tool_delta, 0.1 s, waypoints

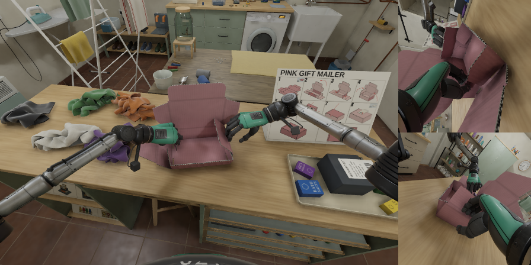R 143 493 422, -38 92 -3, -92 -38 -11, 37, tips 15 21 125, 21 73 125, 4 73 126, -12 74 122, -27 75 109. L -102 522 436, 10 83 55, -99 15 -4, 0, tips 17 -41 124, 25 -55 126, 7 -51 124, -10 -43 56, -22 -42 51. Base. Head 0 46. Camera 572, 0 73 68, 100 0 0

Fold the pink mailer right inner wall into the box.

R499501501500500500501t500500500i500500500m500500499r500500500l500500500 L501500503500502500500t501466481i493521490m498515491r500500500l500500500 B500500500 E501500
